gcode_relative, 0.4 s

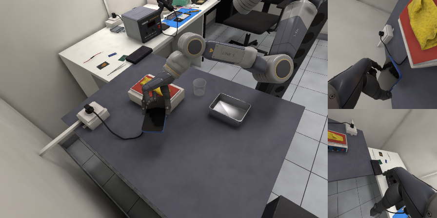R 469 -131 259, 0 0 -100, 100 0 0, 96, tips 15 -12 123, 21 106 124, 4 106 125, -13 107 122, -28 104 102. L 664 450 134, 16 58 -80, -97 24 -2, 46, tips 14 -5 126, 16 -87 127, 6 -45 63, -10 -43 56, -22 -42 51. Camera 616 821 570, 3 -65 -76, -99 10 -13

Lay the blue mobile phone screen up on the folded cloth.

T2 G91 G1 X0.0 Y-52.9 Z1.2 A0.0 B-0.1 C16.0 S31.1
